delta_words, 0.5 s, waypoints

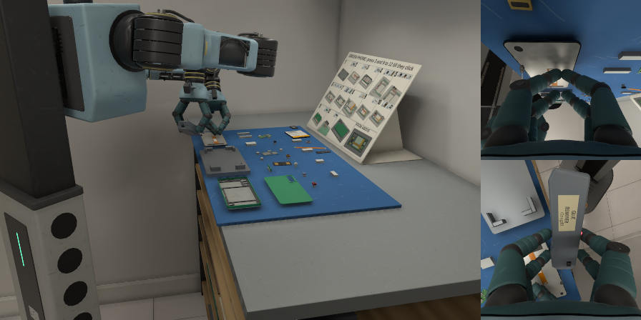R -147 326 1214, -6 97 -24, -99 -2 13, 32, tips 19 -19 130, 19 29 131, -19 32 133, -19 -21 131. L -80 359 1318, 13 76 -63, 98 -1 19, 0, tips 18 8 130, 19 -6 129, -19 -8 131, -19 9 131. Base. Camera 401, 0 33 94, 100 1 0

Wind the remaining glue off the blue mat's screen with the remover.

R right 21 up 6 near 48 tipaway 0 close 16t500513495i500481495m500491499r500508498 L down 3 near 1 tipaway 0 open 2t501500500i500497502m500500500r500500500 B500500500
